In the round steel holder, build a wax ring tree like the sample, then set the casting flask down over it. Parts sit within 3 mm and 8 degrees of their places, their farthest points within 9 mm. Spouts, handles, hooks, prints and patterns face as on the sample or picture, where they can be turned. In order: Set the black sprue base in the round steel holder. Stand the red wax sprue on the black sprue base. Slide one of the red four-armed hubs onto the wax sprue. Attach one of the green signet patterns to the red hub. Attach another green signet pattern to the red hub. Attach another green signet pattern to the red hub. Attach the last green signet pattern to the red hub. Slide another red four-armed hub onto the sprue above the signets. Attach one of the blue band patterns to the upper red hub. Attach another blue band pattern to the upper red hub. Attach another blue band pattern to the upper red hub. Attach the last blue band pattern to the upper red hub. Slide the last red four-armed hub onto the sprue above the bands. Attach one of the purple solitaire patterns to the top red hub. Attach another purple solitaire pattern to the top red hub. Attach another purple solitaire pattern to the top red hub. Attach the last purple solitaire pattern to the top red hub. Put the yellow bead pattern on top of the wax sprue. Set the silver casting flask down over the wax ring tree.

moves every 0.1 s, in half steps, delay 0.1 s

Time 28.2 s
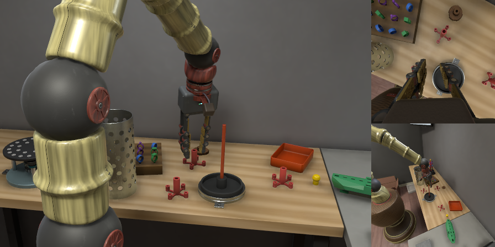C522 R506626515496599513595500531036e474505425

R500508588479500493500
R498510578489500495500
R496514564
R495520537
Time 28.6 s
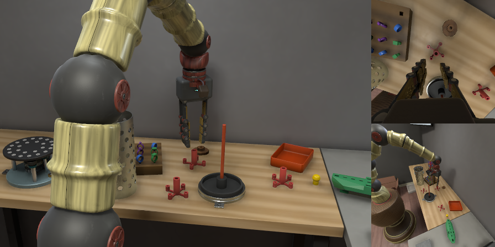C522 R506629534500600499595500531036e477514445

R495524515502500501500
R497516503
hold
hold
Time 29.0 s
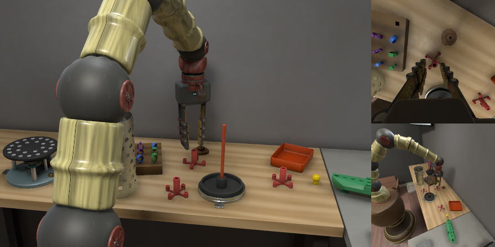C522 R506634538500600500595500531036e478517448

hold
hold
R503516497
R506532496
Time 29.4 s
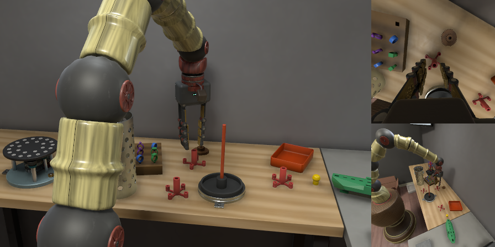C522 R506634538500600500595500531036e478517448

R504540495
R501534498
R499518497
hold
